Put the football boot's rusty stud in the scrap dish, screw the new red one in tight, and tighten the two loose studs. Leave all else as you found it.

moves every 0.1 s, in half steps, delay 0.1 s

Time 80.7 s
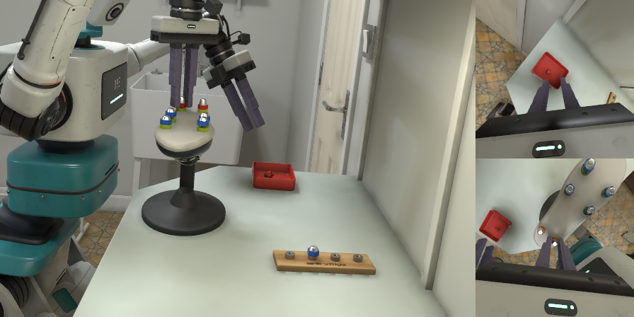C516 R477561546500600500413500450017e446492477 L517580595549586487562455436030e468533677

hold
R500500500500500500500
hold
R500500500500500500511
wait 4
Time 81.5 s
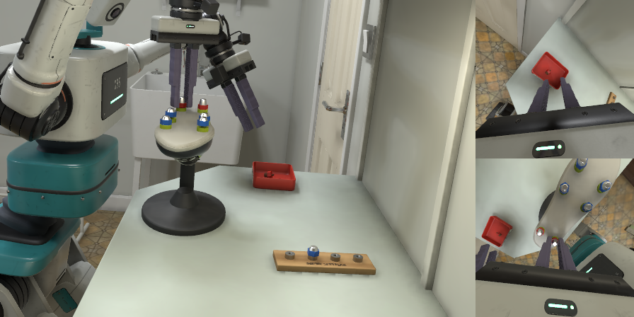C516 R477561546500600500411500454028e446491477 L517580595549586487562455436030e468533677

hold
R500500500500492500500
R500500500500456500500
R500500500500416500500
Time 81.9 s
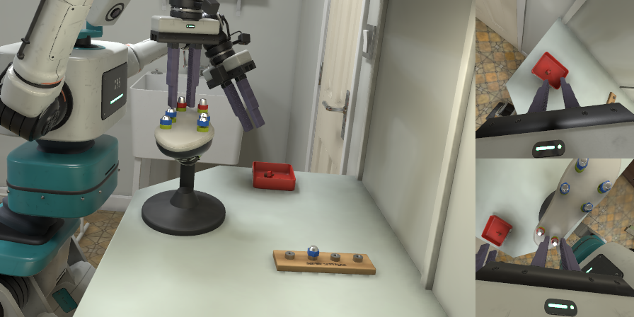C516 R477561546500600500413500451028e446492477 L517580595549586487562455436030e468533677

R501500498500398500500
R501500498500396500500
R500502500500396500500
R499500502500396500500e536530495
